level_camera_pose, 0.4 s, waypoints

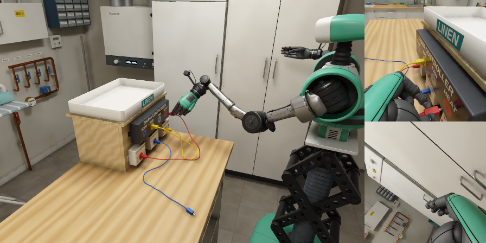R 656 258 1610, -100 2 -1, -1 2 100, 96, tips 15 -12 123, 21 106 124, 4 106 125, -13 107 122, -28 104 102. L -38 500 1164, -59 78 21, 34 0 94, 1, tips 16 -34 124, 17 -56 125, 7 -45 63, -10 -43 56, -22 -42 51. Base. Camera 1540, 1 43 91, 100 -1 0
R664564653400502499499502600096t500500500i500500500m500500500r500500500l500500500 L491625541441578521534500594001t500500500i500500500m500500500r500500500l500500500 B500500500

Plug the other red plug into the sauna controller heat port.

R664564652400501499499502600096 L489626541446582519534500594001t505474489i505526487
